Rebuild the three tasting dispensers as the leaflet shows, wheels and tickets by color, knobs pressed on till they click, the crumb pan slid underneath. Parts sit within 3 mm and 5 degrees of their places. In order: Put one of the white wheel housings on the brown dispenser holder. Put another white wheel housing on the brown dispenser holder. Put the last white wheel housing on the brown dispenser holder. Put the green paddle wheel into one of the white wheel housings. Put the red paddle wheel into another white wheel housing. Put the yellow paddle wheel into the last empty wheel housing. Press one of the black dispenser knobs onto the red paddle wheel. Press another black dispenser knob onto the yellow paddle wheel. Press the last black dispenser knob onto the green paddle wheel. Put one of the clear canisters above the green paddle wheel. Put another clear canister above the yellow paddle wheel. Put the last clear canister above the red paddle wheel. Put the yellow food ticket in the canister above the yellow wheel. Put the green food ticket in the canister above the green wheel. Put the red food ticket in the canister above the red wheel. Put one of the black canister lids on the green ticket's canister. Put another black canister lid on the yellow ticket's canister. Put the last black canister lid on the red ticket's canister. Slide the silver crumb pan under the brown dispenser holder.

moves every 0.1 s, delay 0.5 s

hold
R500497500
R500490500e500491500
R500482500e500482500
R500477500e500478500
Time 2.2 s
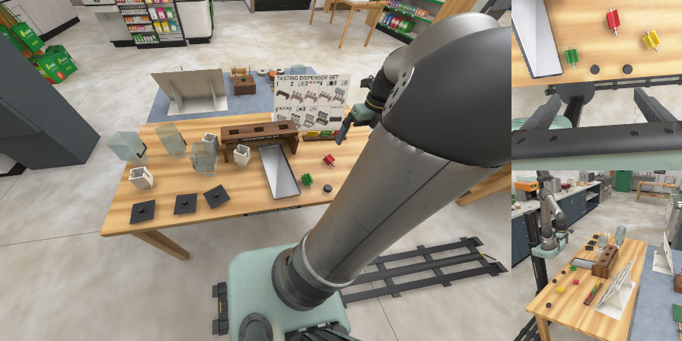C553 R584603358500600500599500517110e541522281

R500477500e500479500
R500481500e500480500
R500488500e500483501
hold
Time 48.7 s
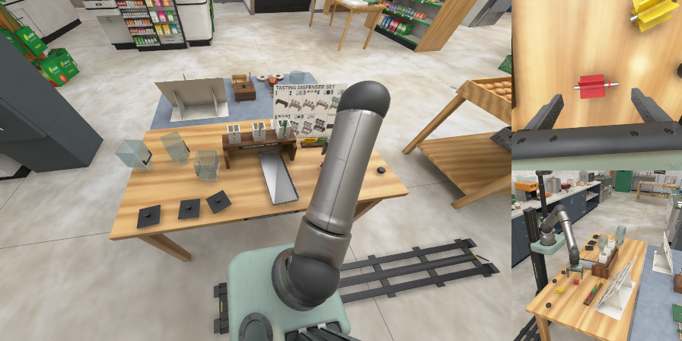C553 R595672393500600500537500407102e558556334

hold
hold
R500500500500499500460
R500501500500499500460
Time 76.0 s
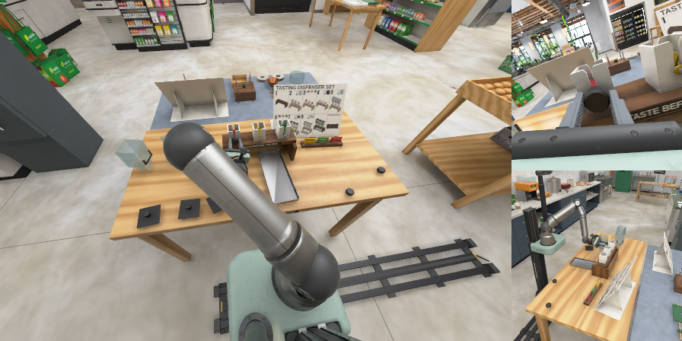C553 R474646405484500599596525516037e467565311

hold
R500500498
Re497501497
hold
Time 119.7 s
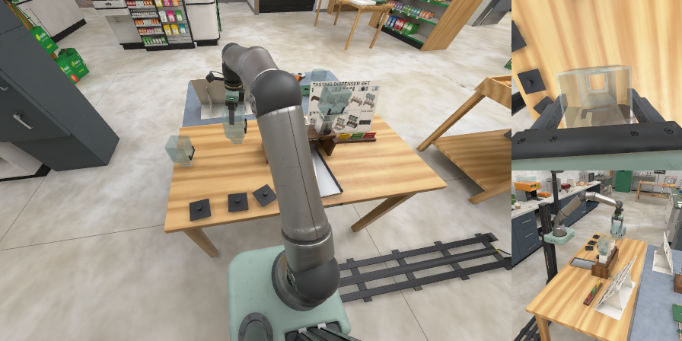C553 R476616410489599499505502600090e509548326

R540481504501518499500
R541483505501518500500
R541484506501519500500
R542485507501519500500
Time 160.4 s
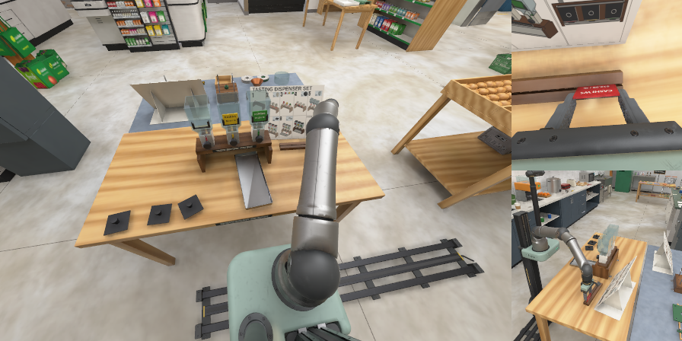C553 R586677434500600506600500508063e551588354

R465470469e473457474
R463472470499499501500e474461472
R461474471
R459475472499499500500
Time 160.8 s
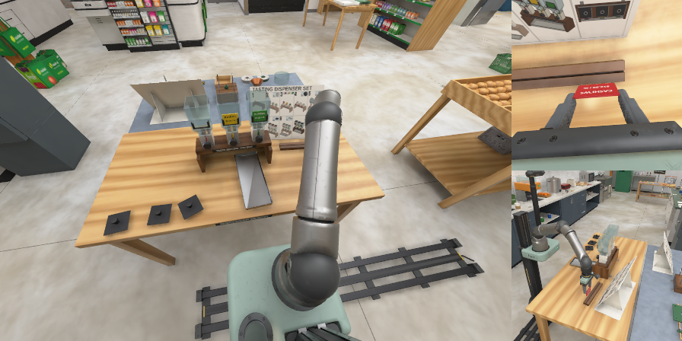C553 R582663429500600506600500509063e545574349

R458476473
R457476475500499500500
R456477476
R455477477499499500500
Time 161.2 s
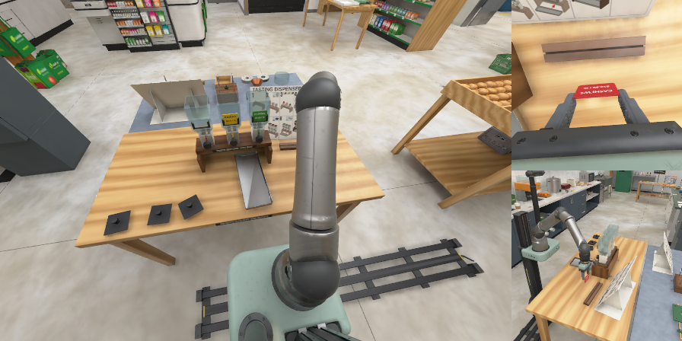C553 R567649416499600506599500510063e533554337

R454478479
R454478480499499500500
R453478482500499500500
R452479484
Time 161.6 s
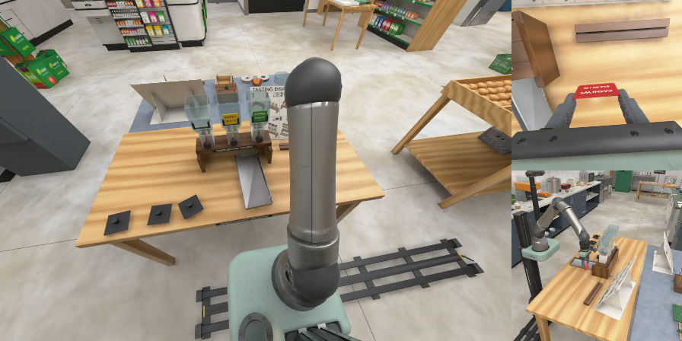C553 R548639404499600506599500511063e524541323

R451480485500499500500
R450480487
R449479489
R449480492499499500500
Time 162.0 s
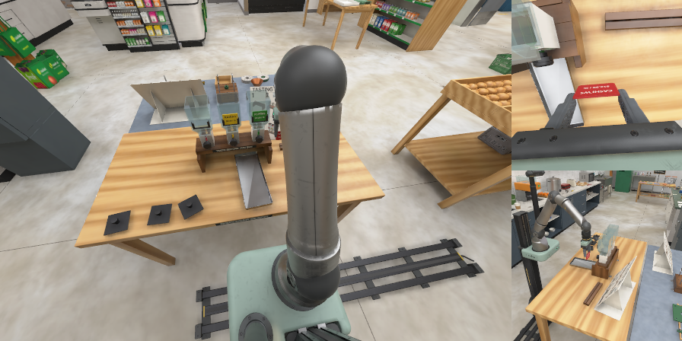C553 R528629394499600506599500513063e518533309

R449481494
R449482496500499501500e483504497
R448481498
R448482501500499500500
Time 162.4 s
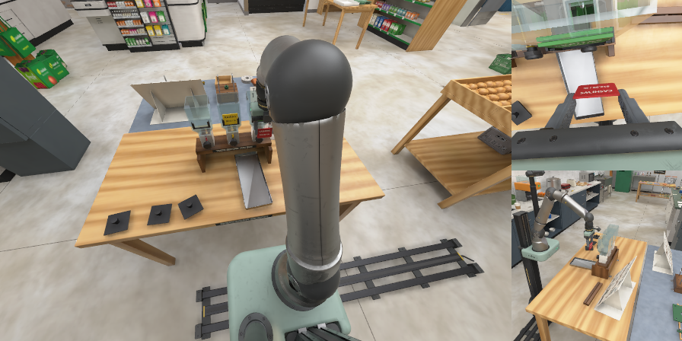C553 R509620388500600506599500514063e514529300

R448484505500498500500
R448485507
R449487510
R451490514
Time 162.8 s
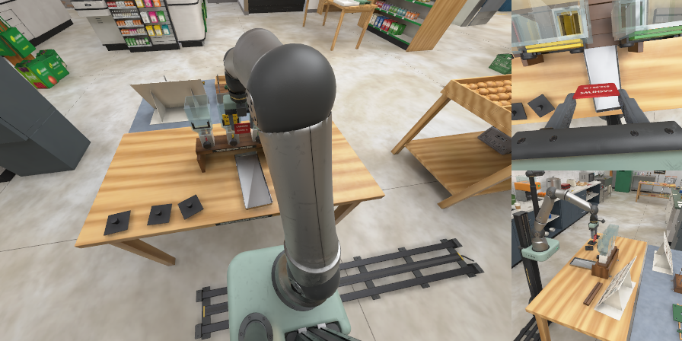C553 R484610384499600506599500515063e509530297

R462496515500499500500
R476501514
R489502508
hold
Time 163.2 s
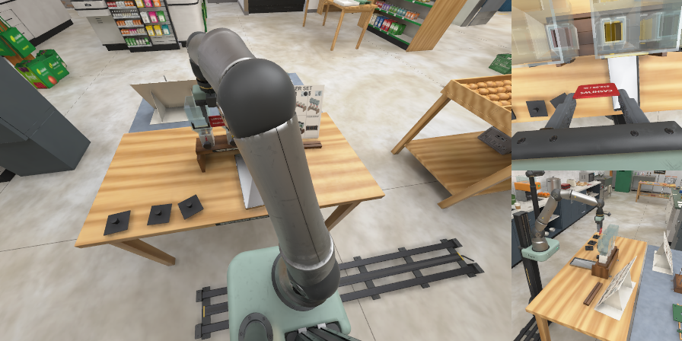C553 R460603386499600506599500517063e499535301

R500500500
hold
R500501501
R500504503
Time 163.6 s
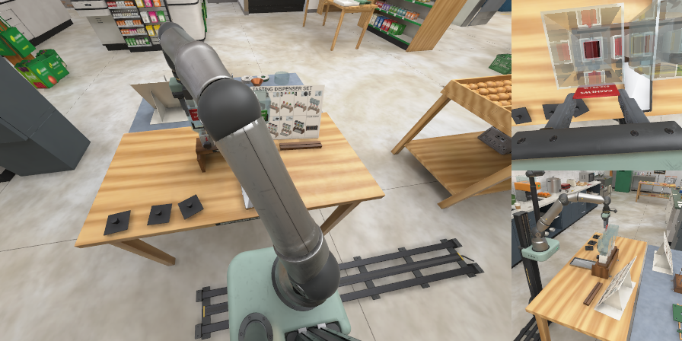C553 R444600392500600506598499517063e489545310

R499509505
R499514504
R500516501
R501518500
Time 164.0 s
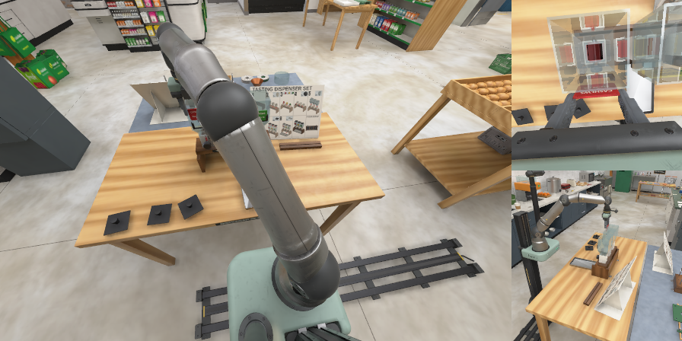C553 R443601392499600506598500517063e489545311

R501518500
R500511500
hold
hold
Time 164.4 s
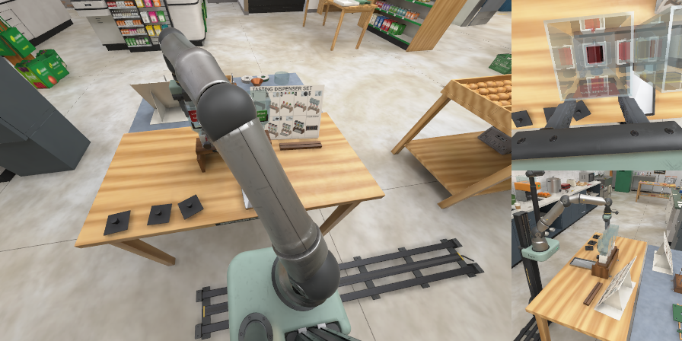C553 R442604394499600506598500517063e488547312

R500500500500500500510
R500500500500500500508
hold
hold
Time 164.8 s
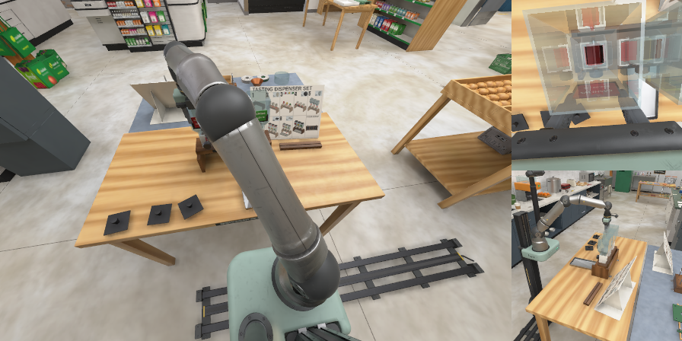C553 R443611394499600506598500517063e488547312

hold
hold
R501491494
R502483486
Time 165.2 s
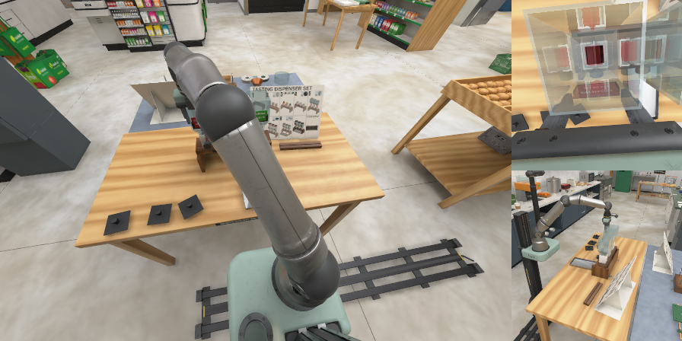C553 R442611394499600506598500518071e487547312

R501485479500498500500
R498495476500496500497
R494509470501495501500
R491521464502494501493
R489530463502494501500
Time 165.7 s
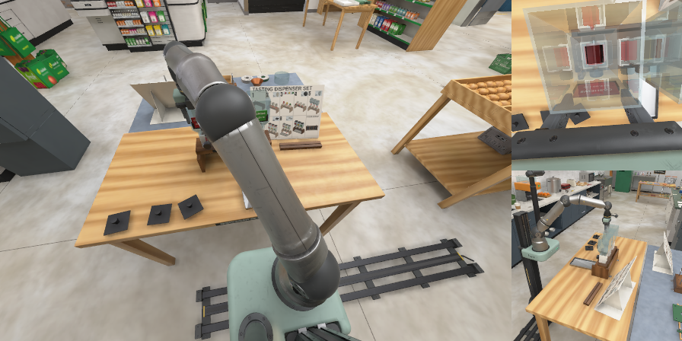C553 R442611393499600506598500517071e488546311

R487535465501494501493
R488537466501493501500e496495484
R488538467502493501494
R488538469502493500500
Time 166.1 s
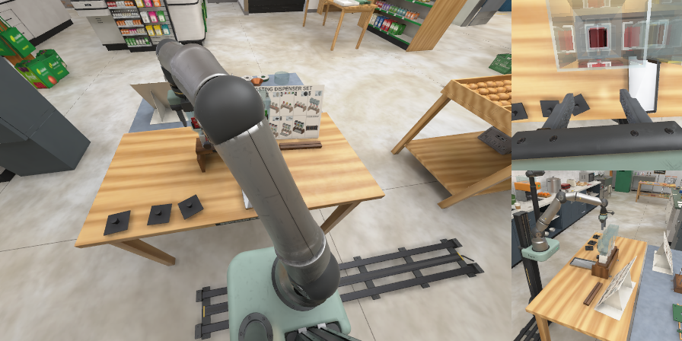C553 R442607384498600506598500521068e491539302

R488539470502493500500
R488541470502493501500
R488541470501493501500
R488541472501493501500
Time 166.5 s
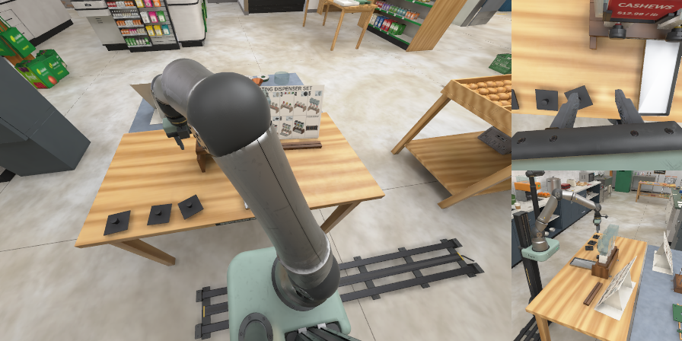C553 R437623366496600509595501532054e492535293

R489542473502493501497
R489542474502494501500
R491541477502494500500
R493535484502495500500
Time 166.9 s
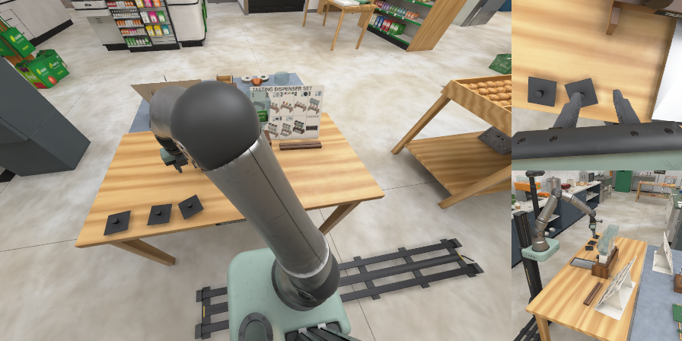C553 R431641352494599512591501542048e488535290

R496525491501496501500
R499513496
hold
hold
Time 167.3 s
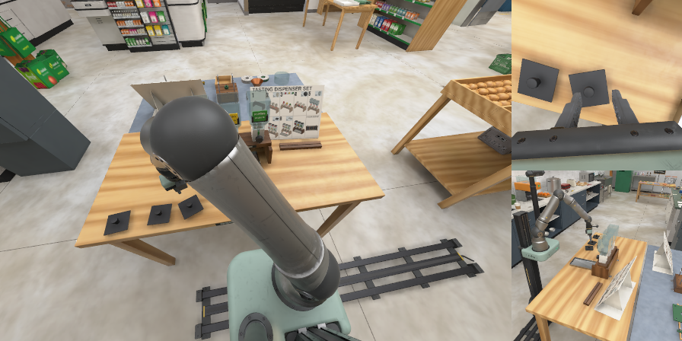C553 R426659340491599513586501551045e481540289

hold
R500511500
R499523500
R499526501
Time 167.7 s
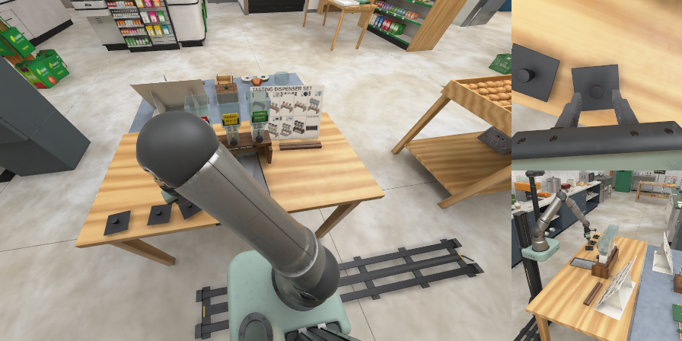C553 R425671335490598514583500556045e475544289

R500521500
R501512499
hold
R500500500
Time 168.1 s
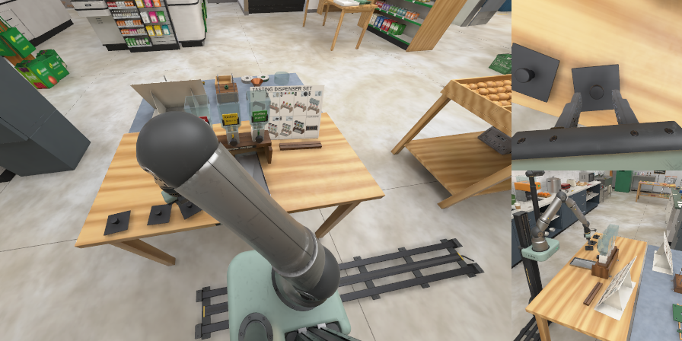C553 R424673335490598514583500556045e474545290

R500500500500500500460
R500500500500500500460
R500500500500500500460
hold
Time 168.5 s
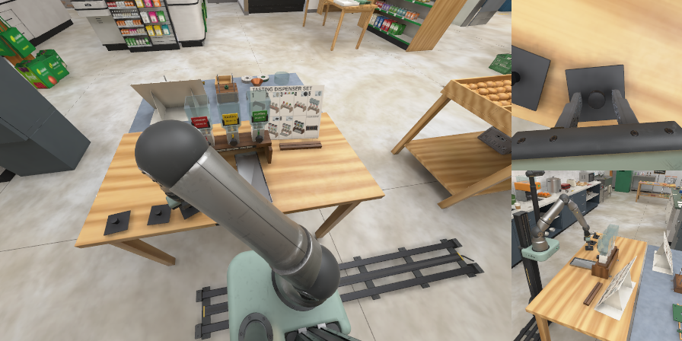C553 R424682335490598514583500556045e470550293

hold
hold
R501486500
R504471502500501500500
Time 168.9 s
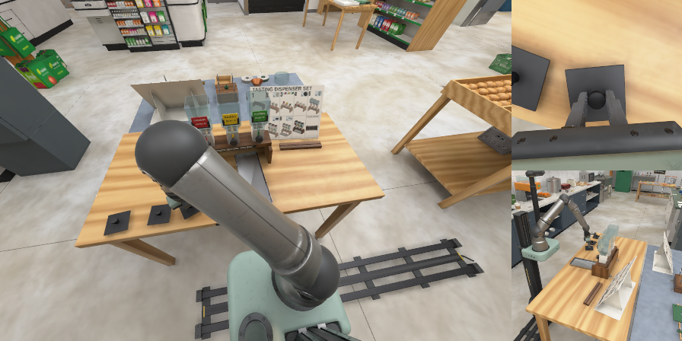C553 R424682335490598514583500556025e470550293

R510459505500503500500
R516453508500504499500
R520451510500504499500
R523452513500504500500
R525454516500504500500
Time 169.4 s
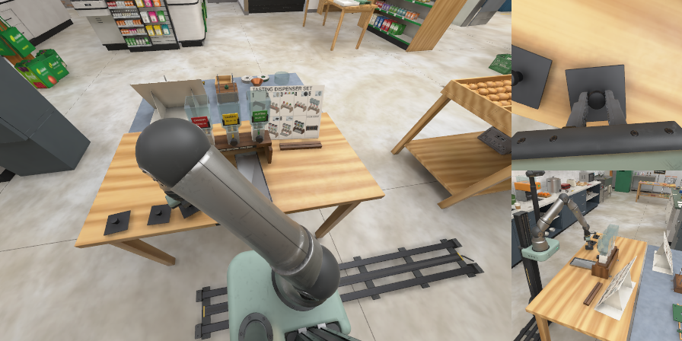C553 R425678335490598514583500556024e472549292

R526455517500505500500
R526456518500505499500
R527457520499504499500
R528458522500504500500
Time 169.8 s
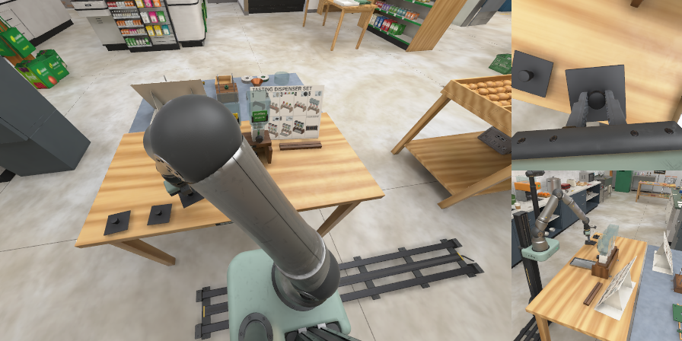C553 R432657339491598515586500551024e484537287

R528459523500504500500
R528460524500504500500
R528461526500504500500
R528463527500504500500
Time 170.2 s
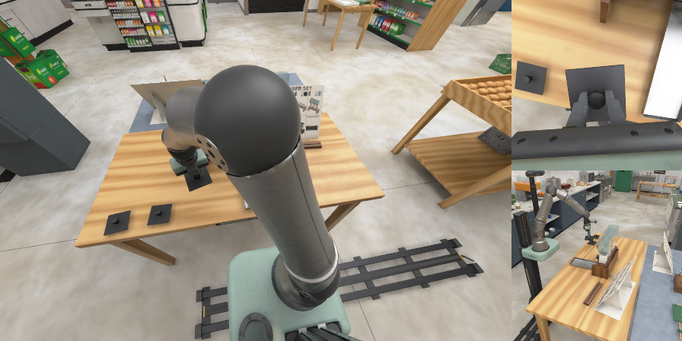C553 R442639346492598516589500546024e498529284

R529464528500504499500
R529465530500504499500
R529466531500504500500
R529468533500505500500e497503509
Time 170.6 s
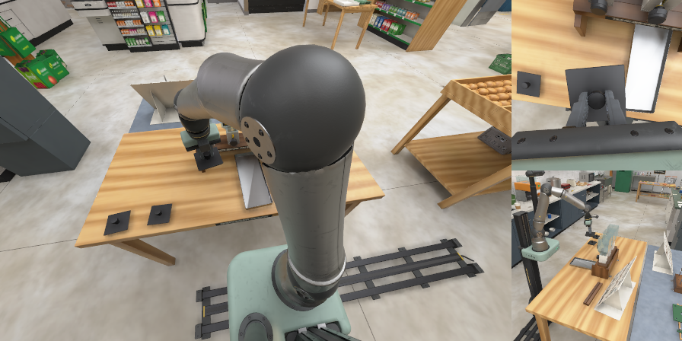C553 R456619357493598516592500540024e509525282

R529470535501505500500
R528472536501504500500
R529473538500504500500
R529477541500504500500
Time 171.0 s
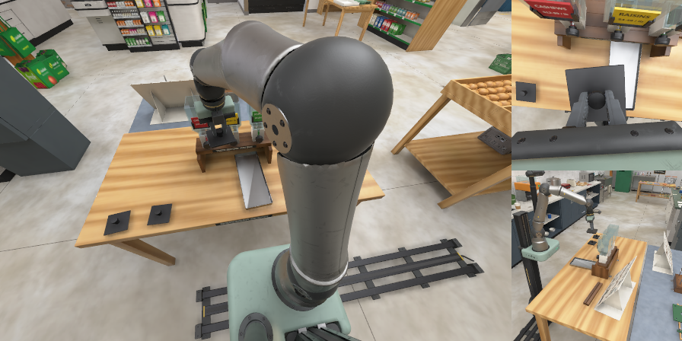C553 R469603370494599516594500534024e514524283

R529481543500504500500
R528485544501504500500
R527491545501504500500
R523501542501504500500
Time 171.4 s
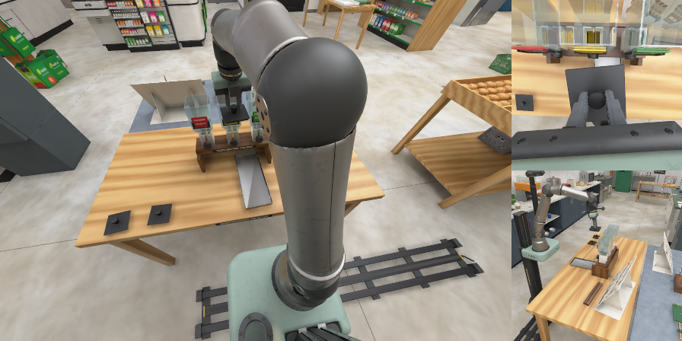C553 R482589386495598517596500528024e513526289

R519510537500503500500
R512515524500502500500
R505517512501502500500
R501511503
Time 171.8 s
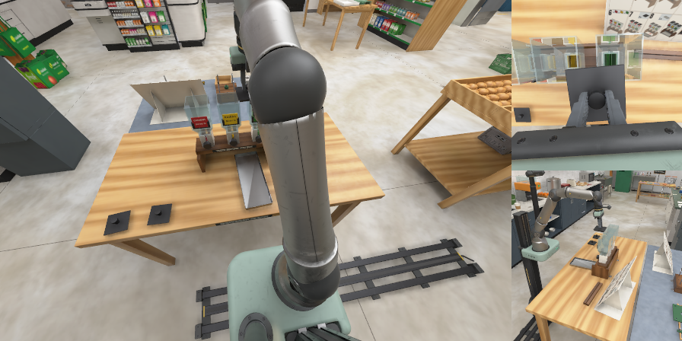C553 R494581405496598517598500522024e510532304

R500503500
hold
hold
R500505500
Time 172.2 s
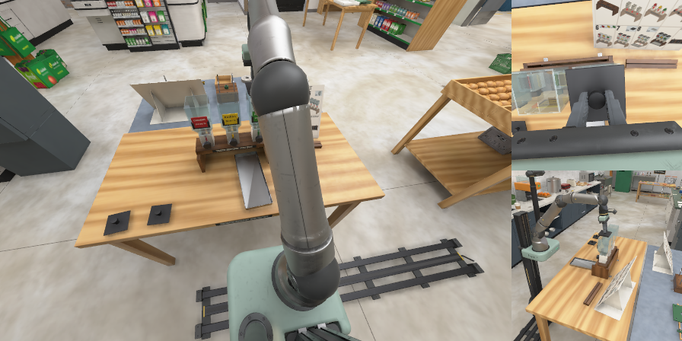C553 R501585418497599517598500518024e510541319

R500510500
R500512499
R499512499
R500508500
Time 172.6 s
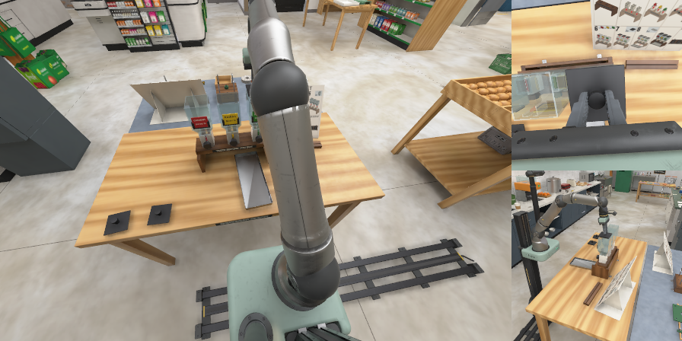C553 R502588419497598518599500517024e510541319

hold
R500500500
R500500500
R500500500500500500512
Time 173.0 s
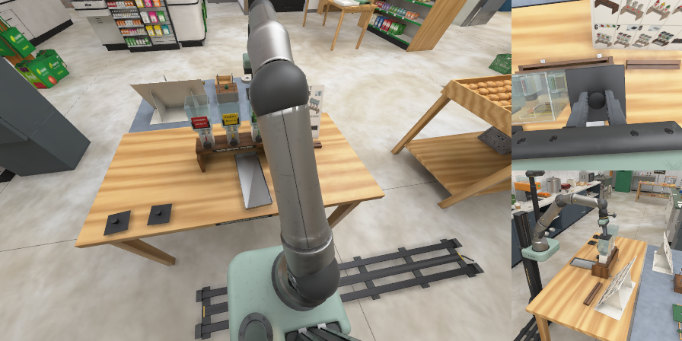C553 R502592419497598518599500517024e510541319

hold
hold
hold
hold
hold
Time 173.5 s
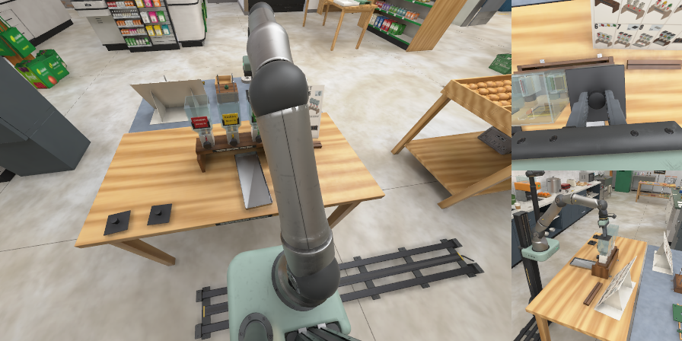C553 R501593419497598518599500517024e509541318

R500489500
R499478499500499500500
R492479493499496500500
R483487486499493499500
R471496476499490499500
R462504468499487499500
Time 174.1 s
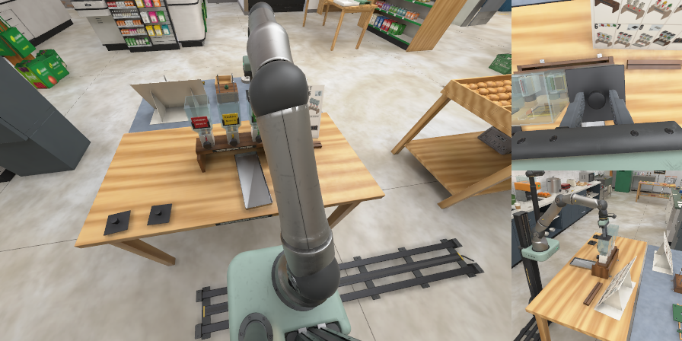C553 R501593419497598517599500517036e509541318

R459510466499486499500e489487472
R459515466499486499503
R460518466499486499500
R461520466498486500500
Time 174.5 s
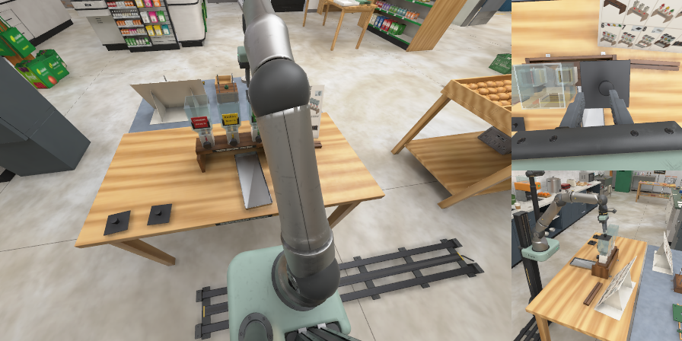C553 R496585414496599517597499524036e509540317

R461522467498486500500
R461524468499486500500
R462524468499486500500
R463525468499486500504
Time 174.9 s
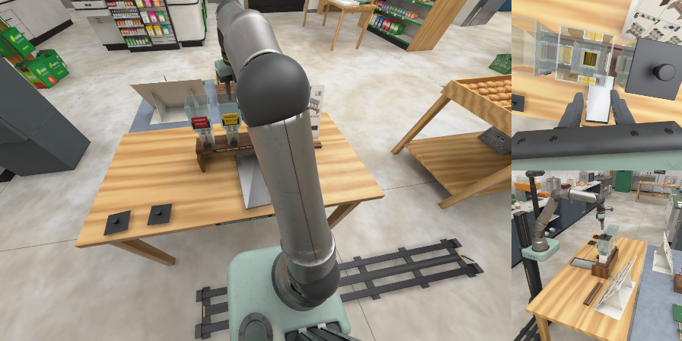C553 R478590399495599514590498544039e506534305

R462526469499486500500
R463527469500486500500
R464529470500486500500
R464529470499486500500
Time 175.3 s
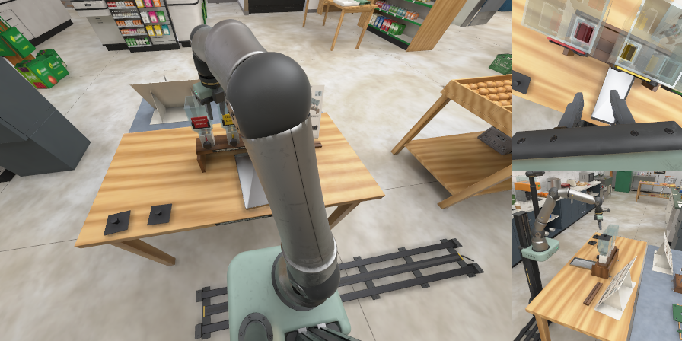C553 R463599386492599511580499561039e504531297

R464530470499485501500
R465531470500485501503e483507497
R465531470500486501500
R465532471500486501500
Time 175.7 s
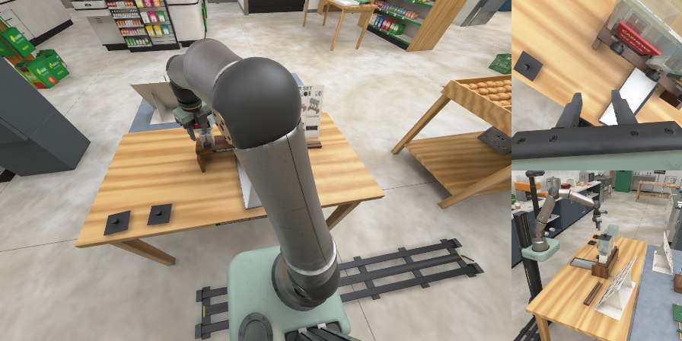C553 R445612371490599509562499578043e500531294

R466533472500486501500
R467534472500486501500
R467535472500486501500
R468535473500486501500
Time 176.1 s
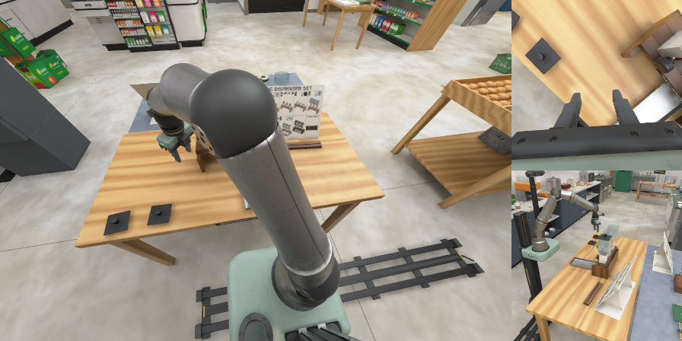C553 R429626357488599506543500590046e494533292

R468536474500486502500
R469537474500486502500
R470538475500486502500
R473538477501487502500
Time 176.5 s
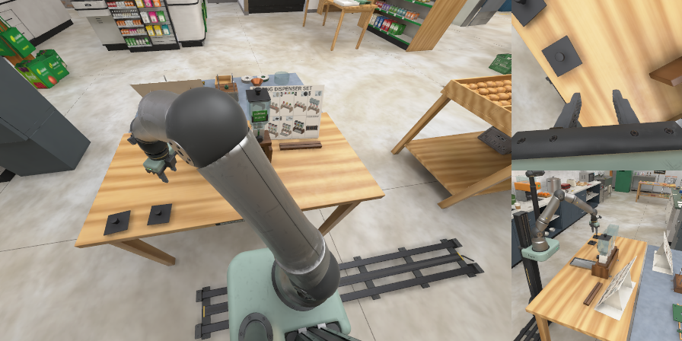C553 R414641344487599503523501597046e485538293

R480533483501489501500
R488525489500492501500
R494513496500496501500
hold
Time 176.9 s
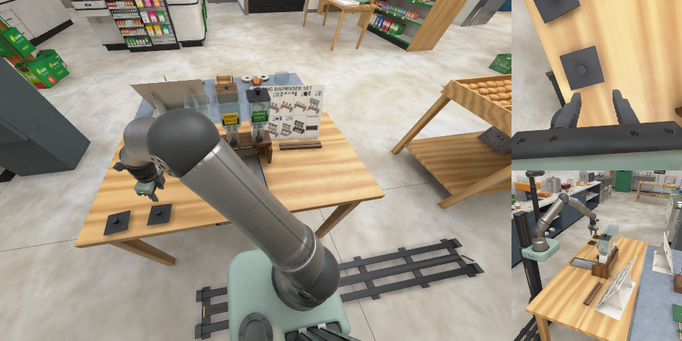C553 R400657333484599499501501600046e475547295

hold
hold
R501512499e495505499
R501524499e491511501
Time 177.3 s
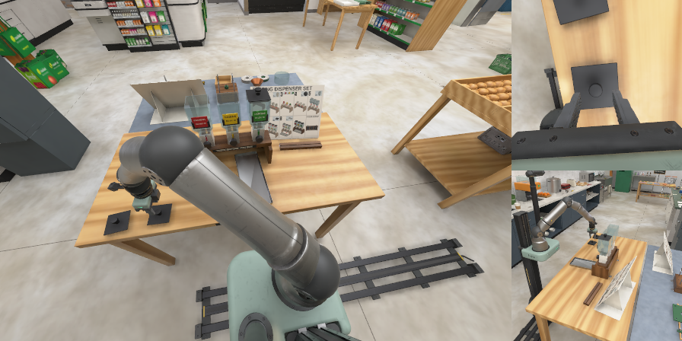C553 R392670326483599498486500599046e467556297

R500526499
R501521500
R500512500
hold
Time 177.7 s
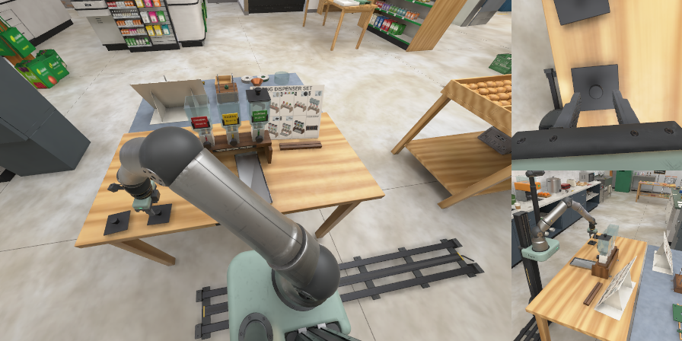C553 R392671326483598498486500599046e466556297

hold
R500499500500500500460
R500500500500500500460
R500500500500500500464
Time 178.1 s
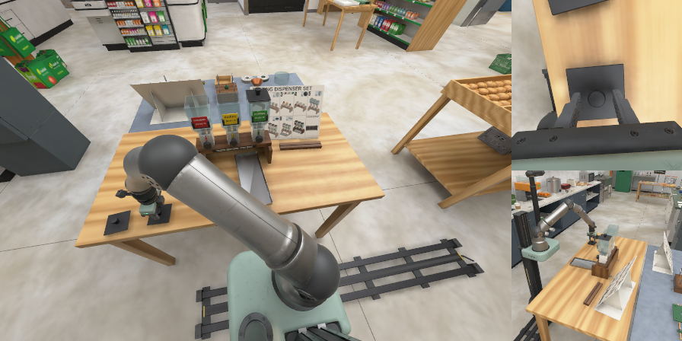C553 R392681325483599498486500599046e462561298

hold
hold
hold
hold
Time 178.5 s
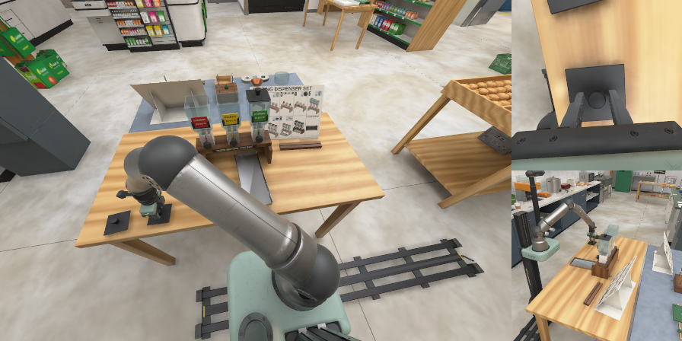C553 R392682325483599498486500599025e462562298

hold
R502487501500502500500
R504472502500506500500
R511459506500510499500
R517453510499513498500
R522451512499514498500
R525452515499514498500
R526454517499515498500
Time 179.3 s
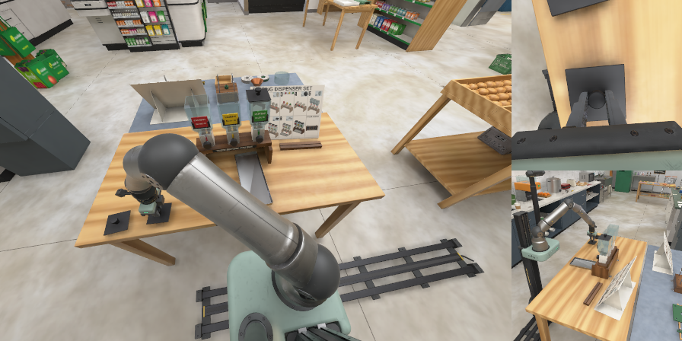C553 R393678326483598498489500599024e463561298

R527456519500515499500
R527457520500515499500
R528457522500515498500e521483491
R528458524500514498500e520486492
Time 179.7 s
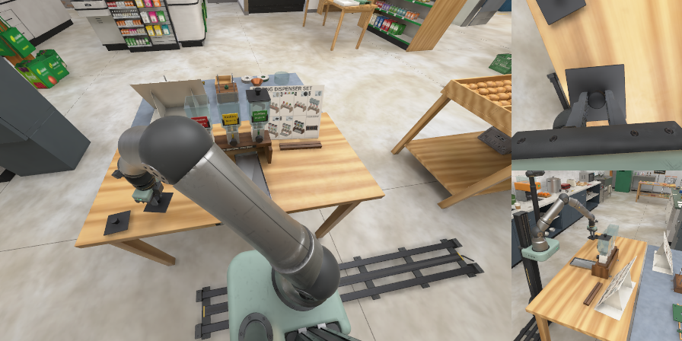C553 R401657330485599501508501600024e472548293

R528459524500514499500e520488495
R529460526500515499500e519489497
R530462527500515499500e517491498
R529463528500514500500
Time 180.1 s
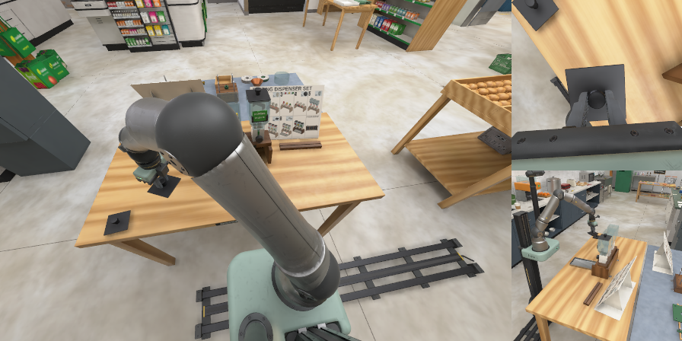C553 R411640338486599503528501596024e484538290

R529464529500514500500
R529465531501515499500
R529466532501515499500
R529468534501515500500
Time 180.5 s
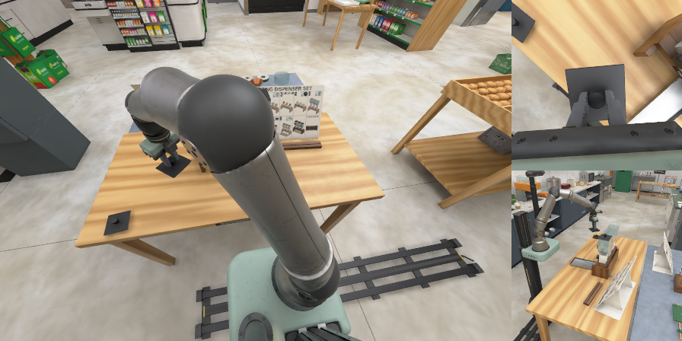C553 R426619350489599506552500586024e493532287

R530469536501515500500
R529471538500514500500
R528474539501514500500
R528477541501515500500
